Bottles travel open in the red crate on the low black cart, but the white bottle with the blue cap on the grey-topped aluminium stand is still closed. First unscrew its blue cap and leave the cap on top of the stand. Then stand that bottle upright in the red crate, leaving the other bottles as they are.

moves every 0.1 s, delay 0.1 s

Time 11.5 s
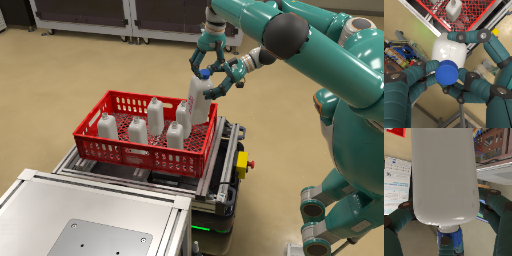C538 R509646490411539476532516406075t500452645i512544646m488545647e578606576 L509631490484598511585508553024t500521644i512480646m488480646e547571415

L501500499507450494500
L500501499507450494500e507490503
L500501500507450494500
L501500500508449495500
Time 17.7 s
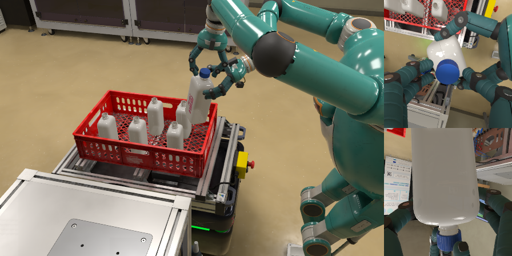C538 R509645491411538477531516406075t500452645i512544646m488544647e579606576 L509630490484598511597518482042t500530645i512471647m488471647e542580413

L500501500492553506500
L500500500492552506500
L500500500492548506500e499502501
L500500500495530504500
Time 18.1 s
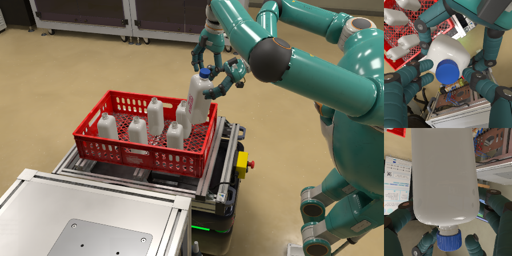C538 R509645491411538476531516406075t500452645i512544646m488544647e579606576 L509631490484598511554518418042t500530645i512471647m488471647e541583412

L500499500498511501500
L500500500
hold
Lt500496500i500504500m500505500
Li500505500m500506500
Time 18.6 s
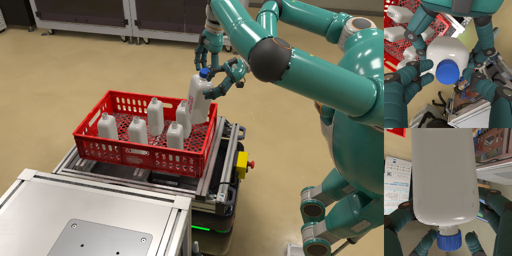C538 R509645491411538477531516406075t500452645i512544646m488544647e579606576 L509630490484598511538516409042t500530645i512471647m488471647e541583413

Lt500496500i500505500m500506500
Lt500496500i500505500m500506500
Lt500496500i500505500m500506500
Lt500496500i500505500m500506500
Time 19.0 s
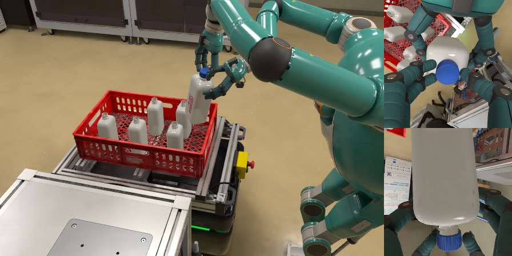C538 R509645491411538476531516406075t500452645i512544646m488544647e579606576 L509630490484598511538516409032t500526645i512476647m488477647e541583413

Lt500501500i500505500m500501499
Lt500494498i500505498m500506497
Lt500481493i500514495m500516494
Lt500470487i500521491m500523491
L500500500501497500500t500476490i500517493m500519493
L500500500504478498500i500517494
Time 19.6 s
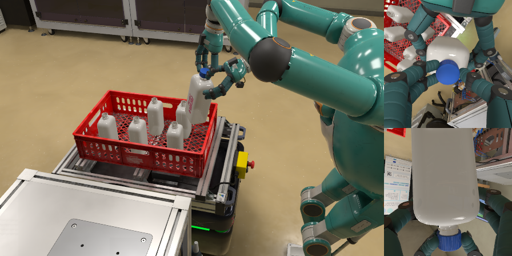C538 R509645491411538477531516406075t500452645i512544646m488544647e579606576 L509630490484598511538516409025t500523645i512480646m488481646e541583413

L500500500507458495500
L500499500508450494500
L500499500508448494500e503492501
L500500500508448494500
